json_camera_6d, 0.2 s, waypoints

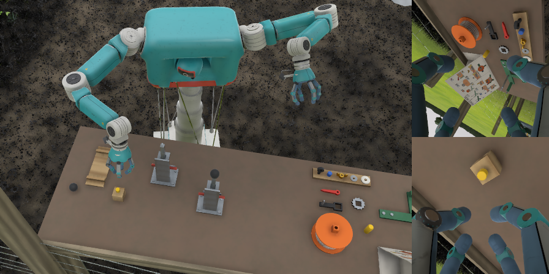R -336 136 1635, -9 79 60, 100 6 8, 31, tips 0 -22 123, 23 0 123, 0 22 123, -22 0 123. L 406 -149 1657, 21 95 22, -27 -16 95, 74, tips 0 44 123, 43 0 123, 0 -43 123, -43 0 123. Base. Camera 2458, 5 -56 -83
{"right": {"position": [-0.336, 0.136, 1.635], "rotation": [-0.027, -0.607, 0.794, 0.995, 0.058, 0.078], "gripper": 0.031, "thumb": [0.000, -0.022, 0.123], "index": [0.023, 0.000, 0.123], "middle": [0.000, 0.022, 0.123], "ring": [-0.022, 0.000, 0.123]}, "left": {"position": [0.406, -0.149, 1.657], "rotation": [-0.939, 0.260, -0.225, -0.271, -0.159, 0.949], "gripper": 0.074, "thumb": [0.000, 0.044, 0.123], "index": [0.043, 0.000, 0.123], "middle": [0.000, -0.043, 0.123], "ring": [-0.043, 0.000, 0.123]}, "base": [0.000, 0.000, 0.000]}

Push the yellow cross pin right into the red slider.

{"right": {"position": [-0.354, 0.163, 1.660], "rotation": [0.078, -0.728, 0.681, 0.994, 0.105, -0.002], "gripper": 0.031, "thumb": [0.000, -0.022, 0.123], "index": [0.023, 0.000, 0.123], "middle": [0.000, 0.022, 0.123], "ring": [-0.023, 0.000, 0.123]}, "left": {"position": [0.406, -0.149, 1.657], "rotation": [-0.939, 0.260, -0.225, -0.271, -0.159, 0.949], "gripper": 0.074, "thumb": [0.000, 0.044, 0.123], "index": [0.044, 0.000, 0.123], "middle": [0.000, -0.044, 0.123], "ring": [-0.043, 0.000, 0.123]}, "base": [0.000, 0.000, 0.000]}
